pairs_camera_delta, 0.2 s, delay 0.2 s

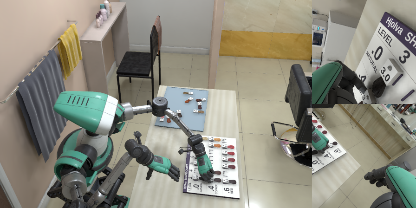R 25 300 1284, 3 79 61, 99 -9 6, 96, tips 15 -12 123, 21 106 124, 4 106 125, -13 107 122, -28 104 102. L 288 397 1651, 54 70 46, 12 -61 79, 12, tips 15 -28 124, 15 -65 125, 7 -45 63, -10 -43 56, -22 -42 51. Base. Camera 2191, -2 -79 -61

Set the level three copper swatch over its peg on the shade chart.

R: position x=+0 y=+0 z=+0 thumb thumb_x=+0 thumb_y=+0 thumb_z=+0 | L: position x=+0 y=+0 z=+0 rotation rx=+0.1 ry=+0.0 rz=+0.0 grip=+7 thumb thumb_x=+0 thumb_y=+7 thumb_z=+0 index index_x=+0 index_y=-7 index_z=+0 middle middle_x=+0 middle_y=+0 middle_z=+2 ring ring_x=+0 ring_y=+1 ring_z=+2 little little_x=+1 little_y=+1 little_z=+1 | base forward=+0 left=+0 turn_left=+0.0
